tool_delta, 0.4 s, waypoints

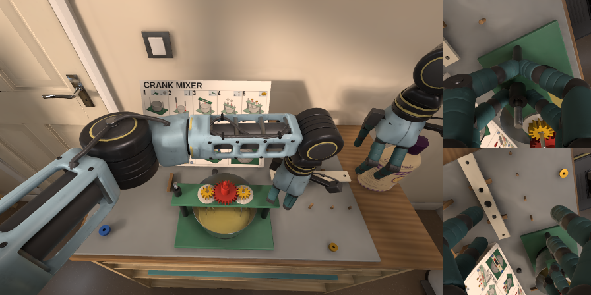R 331 377 286, 0 100 0, -34 0 -94, 65, tips 18 -41 131, 19 41 131, -19 41 131, -19 -41 131. L 145 471 241, -4 100 2, -47 0 -88, 0, tips 19 7 128, 19 -5 127, -19 -13 131, -19 16 131. Base. Head 0 50. Camera 1500, 0 77 64, 100 0 0

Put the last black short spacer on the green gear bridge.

R500500500500500500499t500499500i500500500m500500500r500500500 L500500500500500500505t500503501i500496501m500507498r500492498 B500500500
